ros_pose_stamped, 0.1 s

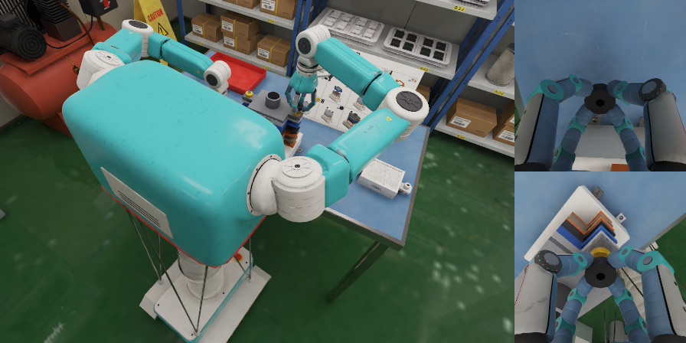R 431 -83 233, 0 0 -100, -99 -12 0, 22, tips 0 -18 122, 19 0 122, 0 18 123, -17 0 122. L 359 188 51, -1 1 -100, 55 83 0, 22, tips 0 18 122, 18 0 122, 0 -18 122, -18 0 122. Base. Camera -266 -366 836, 53 31 -79, 57 -82 6
right_pose: {position: {x: 0.4308, y: -0.0829, z: 0.2329}, orientation: {x: -0.748, y: 0.663, z: 0.002, w: 0.001}}
right_gripper: {position: 0.0224}
right_thumb: {thumb_x: 0.0000, thumb_y: -0.0182, thumb_z: 0.1223}
right_index: {index_x: 0.0187, index_y: 0.0000, index_z: 0.1220}
right_middle: {middle_x: 0.0000, middle_y: 0.0176, middle_z: 0.1225}
right_ring: {ring_x: -0.0172, ring_y: 0.0000, ring_z: 0.1224}
left_pose: {position: {x: 0.3587, y: 0.1884, z: 0.0510}, orientation: {x: -0.289, y: -0.957, z: -0.002, w: 0.004}}
left_gripper: {position: 0.0224}
left_thumb: {thumb_x: 0.0000, thumb_y: 0.0182, thumb_z: 0.1221}
left_index: {index_x: 0.0184, index_y: 0.0000, index_z: 0.1218}
left_middle: {middle_x: 0.0000, middle_y: -0.0176, middle_z: 0.1223}
left_ring: {ring_x: -0.0175, ring_y: 0.0000, ring_z: 0.1217}
base: {forward: 0.0000, left: 0.0000, turn_left: 0.000}

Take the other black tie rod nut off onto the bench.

right_pose: {position: {x: 0.4309, y: -0.0838, z: 0.2334}, orientation: {x: -0.895, y: 0.447, z: 0.001, w: 0.002}}
right_gripper: {position: 0.0074}
right_thumb: {thumb_x: 0.0000, thumb_y: -0.0039, thumb_z: 0.1149}
right_index: {index_x: -0.0023, index_y: 0.0000, index_z: 0.1107}
right_middle: {middle_x: 0.0000, middle_y: -0.0050, middle_z: 0.1096}
right_ring: {ring_x: 0.0043, ring_y: 0.0000, ring_z: 0.1100}
left_pose: {position: {x: 0.3587, y: 0.1885, z: 0.0257}, orientation: {x: -0.284, y: -0.959, z: -0.002, w: 0.001}}
left_gripper: {position: 0.0073}
left_thumb: {thumb_x: 0.0000, thumb_y: 0.0052, thumb_z: 0.1161}
left_index: {index_x: 0.0019, index_y: 0.0010, index_z: 0.1133}
left_middle: {middle_x: -0.0010, middle_y: 0.0009, middle_z: 0.1128}
left_ring: {ring_x: -0.0020, ring_y: 0.0010, ring_z: 0.1142}
base: {forward: 0.0001, left: 0.0000, turn_left: 0.001}
